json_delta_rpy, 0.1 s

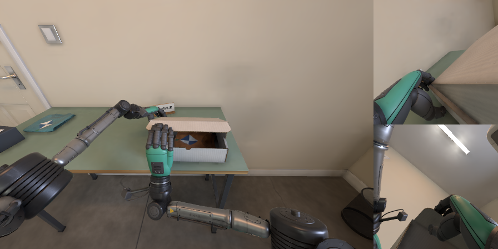R 539 94 179, 96 -1 28, -28 2 96, 24, tips 15 27 124, 21 66 125, 4 66 125, -13 67 121, -28 69 109. L 779 139 53, 18 -34 -92, -83 45 -33, 54, tips 15 -12 125, 21 -81 125, 4 -81 126, -13 -82 121, -28 -84 109. Base. Head 0 22. Camera 186 0 442, 83 0 -56, 0 -100 0

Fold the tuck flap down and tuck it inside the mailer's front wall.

{"right": {"position": {"x": -1.2, "y": 0.1, "z": 0.7}, "grip": 0.14}, "left": {"grip": 0.57}}
